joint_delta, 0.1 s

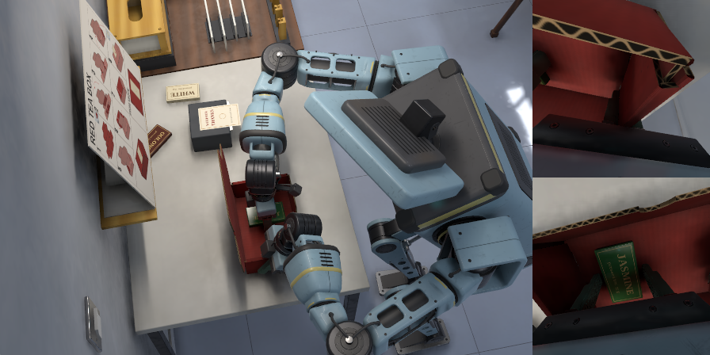R joints 128 24 -98 101 -87 84 -104, 496 -70 817, 0 0 -100, -1 100 0, 71. L joints 122 29 -94 117 57 -86 91, 529 83 826, 50 0 -87, -1 100 0, 9. Torso joints 303. Base. Camera 566 789 2468, -5 -51 -86, -98 17 -5

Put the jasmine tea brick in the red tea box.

R503500503499504504499500 L500500499501498499501497 B500500500
